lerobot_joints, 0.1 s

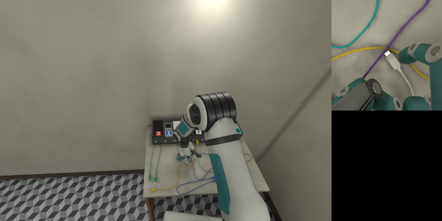R joints -20 50 105 -25 33 -47, 533 112 40, 0 -25 -97, 2 97 -25, 39, tips 0 28 100, 35 -11 144, 16 22 108, -16 22 109, -34 -11 143. Torso joints 790. Base. Camera 25 198 922, 72 8 -69, 11 -99 0
{"j1.pos": -20.0, "j2.pos": 50.0, "j3.pos": 104.8, "j4.pos": -25.0, "j5.pos": 32.7, "j6.pos": -46.6, "grip.pos": 25, "thumb_x.pos": 0.0, "thumb_y.pos": 28.5, "thumb_z.pos": 100.0, "index_x.pos": 35.2, "index_y.pos": -11.3, "index_z.pos": 143.5, "middle_x.pos": 15.8, "middle_y.pos": 22.3, "middle_z.pos": 108.0, "ring_x.pos": -16.2, "ring_y.pos": 21.8, "ring_z.pos": 108.5, "little_x.pos": -34.1, "little_y.pos": -11.2, "little_z.pos": 143.4, "t1.pos": 790.5, "forward.pos": 0.0, "left.pos": 0.0, "turn_left.pos": 0.0}

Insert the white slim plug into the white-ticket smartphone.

{"j1.pos": -19.6, "j2.pos": 52.5, "j3.pos": 103.9, "j4.pos": -25.2, "j5.pos": 30.7, "j6.pos": -46.7, "grip.pos": 25, "thumb_x.pos": 0.0, "thumb_y.pos": 28.5, "thumb_z.pos": 99.9, "index_x.pos": 28.2, "index_y.pos": -9.3, "index_z.pos": 141.6, "middle_x.pos": 15.7, "middle_y.pos": 22.2, "middle_z.pos": 108.0, "ring_x.pos": -16.2, "ring_y.pos": 21.9, "ring_z.pos": 108.1, "little_x.pos": -27.1, "little_y.pos": -9.2, "little_z.pos": 141.4, "t1.pos": 790.5, "forward.pos": 0.0, "left.pos": 0.0, "turn_left.pos": 0.0}
